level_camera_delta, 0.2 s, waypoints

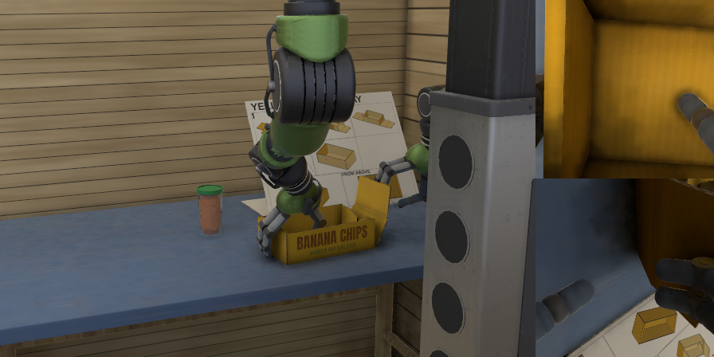R 260 405 1417, -64 77 1, -72 -59 -36, 42, tips 0 -30 130, 12 29 131, -12 29 131. L 38 463 1303, -16 94 30, 90 2 43, 85, tips 0 52 145, 12 -51 147, -12 -51 146. Base. Camera 1263, 0 24 97, 100 1 0

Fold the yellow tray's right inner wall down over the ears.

R464490479499504512504t500498500i500502499m500502500 L497514498496499505502t500502501i500500500m500500501
